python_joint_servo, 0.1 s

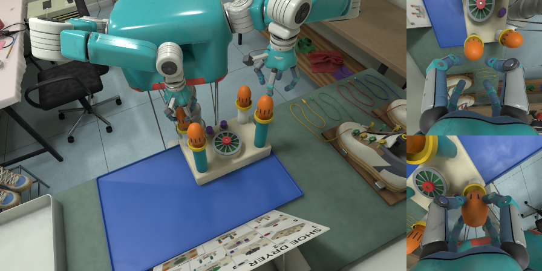R joints 119 28 -92 99 -63 72 60, 358 22 1025, 0 0 -100, -88 -48 0, 41, tips 0 -26 122, 27 0 122, 0 28 122, -27 0 121. L joints 94 77 -59 108 -66 107 -65, 396 301 1142, -1 0 -100, -53 -85 0, 54, tips 0 34 123, 34 0 123, 0 -34 123, -34 0 123. Torso joints 427. Base. Camera 917 101 1631, -61 -2 -80, 8 99 -9
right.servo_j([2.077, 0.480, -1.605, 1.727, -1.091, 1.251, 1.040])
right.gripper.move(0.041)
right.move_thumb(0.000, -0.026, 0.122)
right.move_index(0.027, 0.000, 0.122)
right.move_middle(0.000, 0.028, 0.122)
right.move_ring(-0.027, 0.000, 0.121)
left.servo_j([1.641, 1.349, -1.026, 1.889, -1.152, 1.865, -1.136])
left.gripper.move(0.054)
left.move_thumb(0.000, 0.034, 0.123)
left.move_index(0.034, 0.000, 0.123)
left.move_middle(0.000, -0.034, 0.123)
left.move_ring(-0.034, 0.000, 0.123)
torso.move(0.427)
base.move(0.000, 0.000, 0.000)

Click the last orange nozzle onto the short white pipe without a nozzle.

right.servo_j([2.070, 0.477, -1.611, 1.732, -1.102, 1.241, 1.044])
right.gripper.move(0.026)
right.move_thumb(0.000, 0.001, 0.108)
right.move_index(-0.009, 0.000, 0.100)
right.move_middle(0.000, -0.008, 0.100)
right.move_ring(0.008, 0.000, 0.101)
left.move_thumb(0.000, 0.033, 0.123)
